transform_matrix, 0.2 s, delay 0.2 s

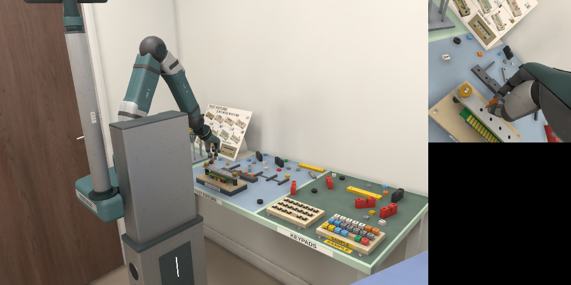R 122 -437 990, 0 0 -100, 11 -99 0, 2, tips 15 36 124, 16 59 125, 7 45 62. Base. Camera -987 507 1518, 72 -62 -30, -66 -74 -6
matrix: 0.994 0.106 0.000 0.122 0.106 -0.994 0.004 -0.437 0.000 -0.004 -1.000 0.990; gripper: 0.002; thumb: 0.015 0.036 0.124; index: 0.016 0.059 0.125; middle: 0.007 0.045 0.062
base: 0.000 0.000 0.000

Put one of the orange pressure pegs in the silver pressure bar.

matrix: 0.996 0.084 0.018 0.121 0.084 -0.996 -0.037 -0.436 0.014 0.039 -0.999 0.977; gripper: 0.000; thumb: 0.016 0.048 0.120; index: 0.018 0.048 0.121
